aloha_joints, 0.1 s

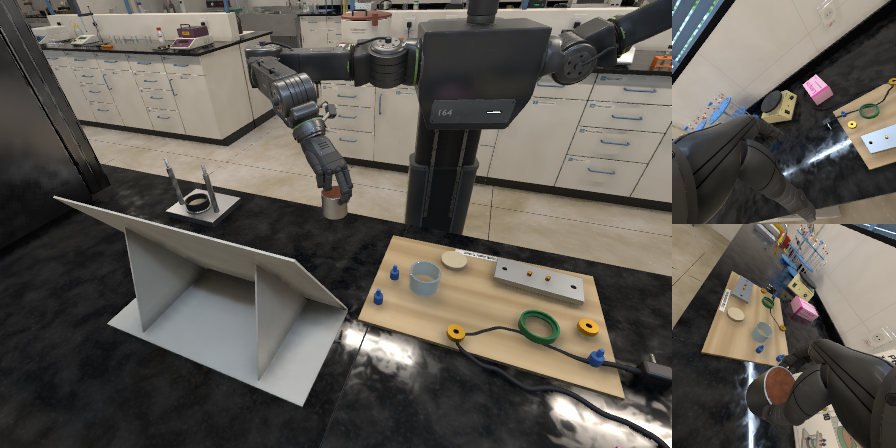R joints 75 94 -74 125 99 -53 -12, 409 -314 1061, 0 1 -100, 74 67 0, 46, tips 13 10 105, 20 68 105, 5 69 105, -8 35 47, -18 35 43. L joints -5 118 28 122 100 -65 46, 443 290 1239, 0 0 -100, -100 0 0, 81, tips 13 10 103, 18 -89 104, 3 -90 105, -11 -90 102, -24 -88 86. Torso joints 772. Base. Camera 993 -233 1424, -79 -11 -60, -11 99 -5
[-0.084, 2.059, 0.492, 2.121, 1.741, -1.138, 0.800, 1.00, 0.013, 0.010, 0.103, 0.018, -0.089, 0.104, 0.003, -0.090, 0.105, -0.011, -0.090, 0.102, -0.024, -0.088, 0.086, 1.304, 1.633, -1.295, 2.189, 1.723, -0.929, -0.218, 0.58, 0.013, 0.010, 0.105, 0.020, 0.068, 0.105, 0.005, 0.069, 0.105, -0.008, 0.035, 0.047, -0.018, 0.035, 0.043, 0.772, 0.000, 0.000, 0.000]

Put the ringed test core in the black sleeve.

[-0.084, 2.059, 0.493, 2.120, 1.741, -1.139, 0.800, 1.00, 0.013, 0.010, 0.103, 0.018, -0.089, 0.104, 0.003, -0.090, 0.105, -0.011, -0.090, 0.102, -0.024, -0.088, 0.086, 1.382, 1.778, -1.276, 2.083, 1.792, -1.009, -0.215, 0.39, 0.014, 0.028, 0.102, 0.019, 0.058, 0.104, 0.005, 0.059, 0.103, -0.008, 0.036, 0.047, -0.018, 0.035, 0.043, 0.772, 0.000, 0.000, 0.000]
